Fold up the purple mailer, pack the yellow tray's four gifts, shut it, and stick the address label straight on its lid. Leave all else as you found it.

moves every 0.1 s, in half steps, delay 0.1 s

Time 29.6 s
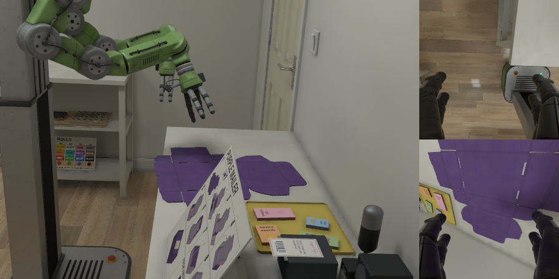C521 R501627649543584466480545587126t518426647i518574647m482574647r482426647e412582625 L461643767500600500503500400126t518574647i518426647m482426647r482574647e401588719

R573462474451460465500e490512494
R570456488447456465500e490512494
R566452504445452465500e490512494
R558452521441448467500e488512492
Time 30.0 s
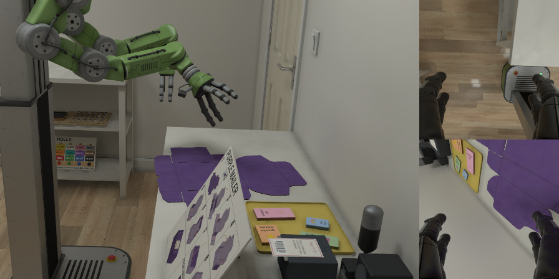C521 R518619643571556457474577559126t518426647i518574647m482574647r482426647e411584625 L461643767500600500503500400126t518574647i518426647m482426647r482574647e401588719

R549454543439444469500e488512492
R536464565437440471500
R524476583433438474500
R510490594430434478500
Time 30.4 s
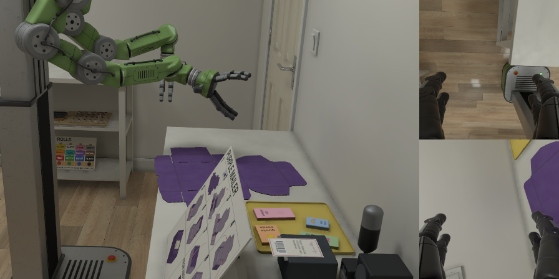C521 R530609652594522473479597509126t518426647i518574647m482574647r482426647e409587623 L461643767500600500503500400126t518574647i518426647m482426647r482574647e401588719

R498502600426432482500
R484508598420434482500
R474508589416436478500
R462506577415436470500
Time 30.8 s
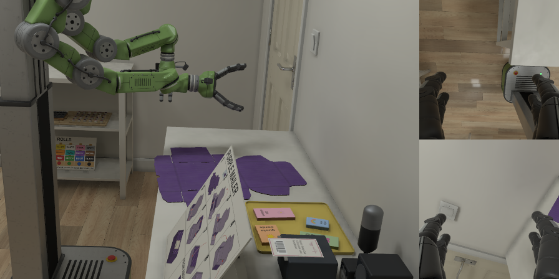C521 R531608673599505513502587451126t518426647i518574647m482574647r482426647e407589622 L461643767500600500503500400126t518574647i518426647m482426647r482574647e401588719

R452504569413438464500
R442510565411440456500
R437518563411440446500e482554488
R439526559409440438500e496524496
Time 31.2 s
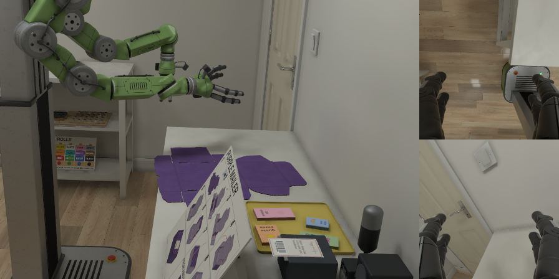C521 R522610690585503552547537420126t518426647i518574647m482574647r482426647e403597618 L461643767500600500503500400126t518574647i518426647m482426647r482574647e401588719

R439530563404434424500e510516502 Le500498500
R449530551412436418500
R467518533422440418500e532506513
R486502512428442420500e542492513
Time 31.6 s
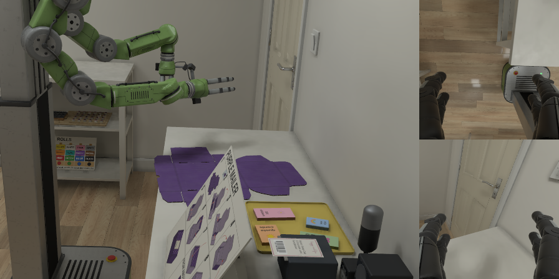C521 R510617703560511579575458449126t518426647i518574647m482574647r482426647e404602618 L461643767500600500503500400126t518574647i518426647m482426647r482574647e401588719

R500494486432448426500
R511492464436452432500
R515494448437456441500
R517506436437458449500
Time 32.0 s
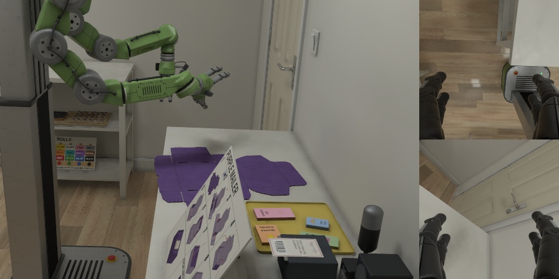C521 R508617702538528588545411509126t518426647i518574647m482574647r482426647e412600621 L461643767500600500503500400126t518574647i518426647m482426647r482574647e401588719

R520520428437462459500
R518532420437466473500
R516538414436472485500
R516542408436478495500
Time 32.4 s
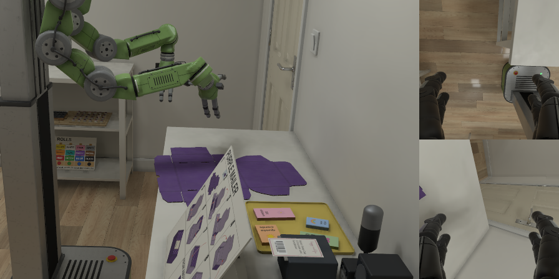C521 R512622687526557578508418557126t518426647i518574647m482574647r482426647e421597621 L461643767500600500503500400126t518574647i518426647m482426647r482574647e401588719

R514540404438484503500
R510532402442488507500
R508522404446492507500
R508512406450494507500
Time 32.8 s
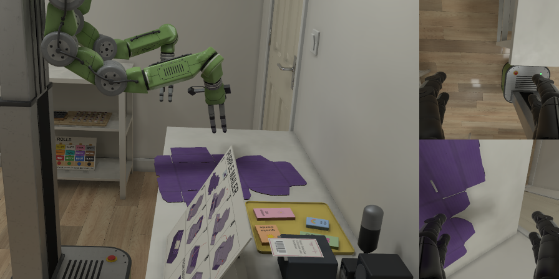C521 R515632667518585550498450586126t518426647i518574647m482574647r482426647e429592621 L461643767500600500503500400126t518574647i518426647m482426647r482574647e401588719

R506504412454496509500
R504496420460498509500
R502492428464498507500
R501490438470498505500
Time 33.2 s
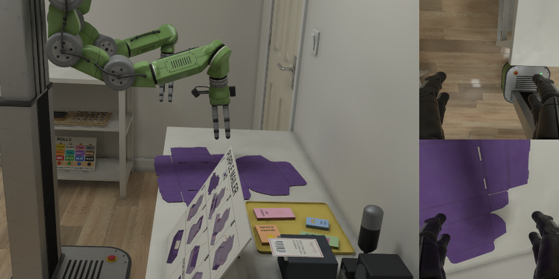C521 R516634647511597521497480598126t518426647i518574647m482574647r482426647e434588622 L461643767500600500503500400126t518574647i518426647m482426647r482574647e401588719

R501490452476500503500
R499490464482500504500
R499492476488500502500
R498496486494500502500
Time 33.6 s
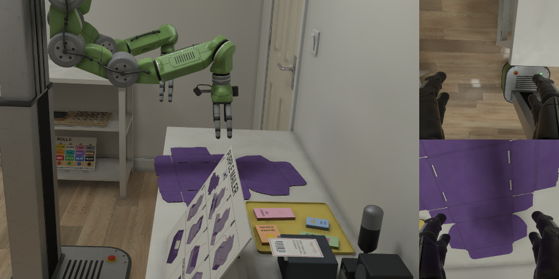C521 R516632636508600503496497600126t518426647i518574647m482574647r482426647e437586622 L461643767500600500503500400126t518574647i518426647m482426647r482574647e401588719

hold
hold
R498498500
hold
hold
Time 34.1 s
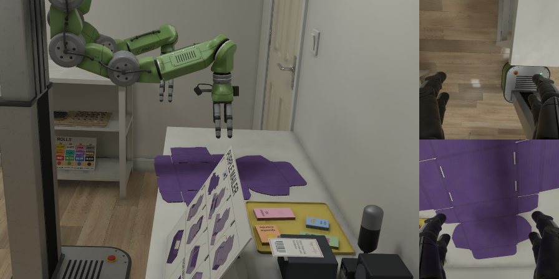C521 R516632635507600500496500600126t518426647i518574647m482574647r482426647e437585622 L461643767500600500503500400126t518574647i518426647m482426647r482574647e401588719

hold
R496498498
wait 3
R498502500 L498502498
R498512500e500520500 L498514498e500518500
